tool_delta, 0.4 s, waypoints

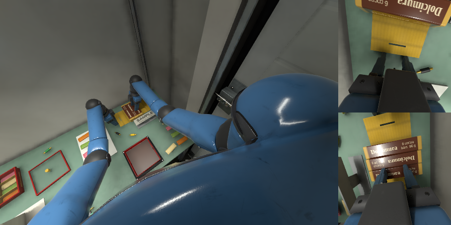R -259 717 505, -25 95 -18, -61 0 79, 47. L -397 752 400, 10 99 8, 61 0 -79, 47. Base. Camera 768, 0 85 53, 100 0 0

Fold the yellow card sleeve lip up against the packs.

R500500503500500500499 L511500479500501500500 B500500500
